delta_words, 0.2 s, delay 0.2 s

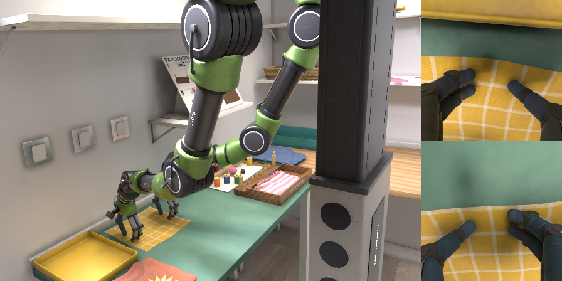R -223 653 1245, 0 100 0, 80 0 -60, 40, tips 0 -29 146, 12 28 147, -12 29 146. L -337 653 1094, 1 100 -1, -80 1 59, 41, tips 0 30 145, 12 -29 146, -12 -28 146. Base. Camera 670, -2 28 96, 100 6 0

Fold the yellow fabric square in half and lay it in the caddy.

R right 1 down 3 tipaway 0 close 18t500505500i500495500m500495500 L down 3 near 1 tipaway 0 close 10t500494500i500504500m500505500 B500500500
